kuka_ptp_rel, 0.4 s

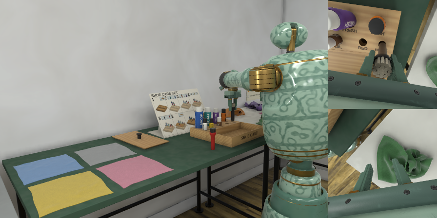R joints 89 72 -76 115 129 -117 21, 430 -358 186, 1 1 -100, 87 -50 0, 44. L joints 94 -19 -87 45 119 -110 95, 514 -132 147, 0 0 -100, -8 -100 0, 33. Torso joints 301. Base. Camera -557 1256 466, 78 -60 -18, -61 -79 -3

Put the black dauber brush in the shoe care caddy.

L: PTP_REL {A1 -0.73, A2 0.28, A3 -0.29, A4 0.29, A5 -0.80, A6 0.72, A7 -0.32}
L: GRIP(29.1)
